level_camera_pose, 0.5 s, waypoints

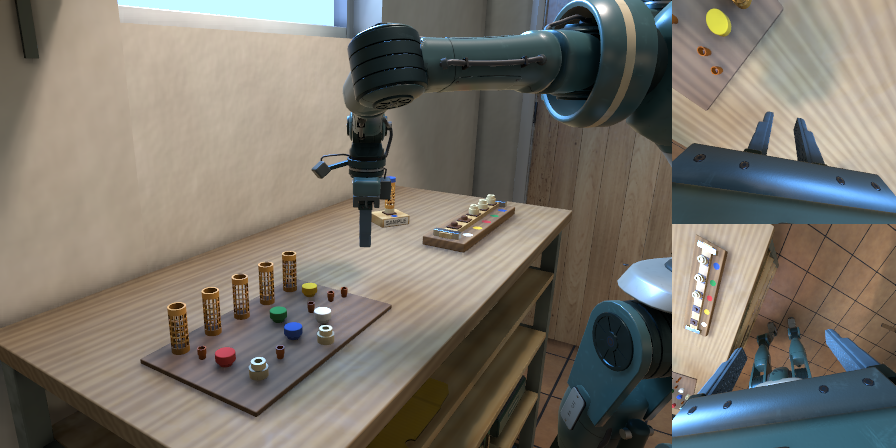R 661 16 1158, 0 100 0, 100 0 9, 110. L 55 313 939, 0 100 1, 4 -1 100, 30. Base. Camera 392, 0 29 96, 100 0 0
R665504539500600500600500509110 L514578485500600501504499600030 B500500500

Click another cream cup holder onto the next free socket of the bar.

L499580437500600501501499600030
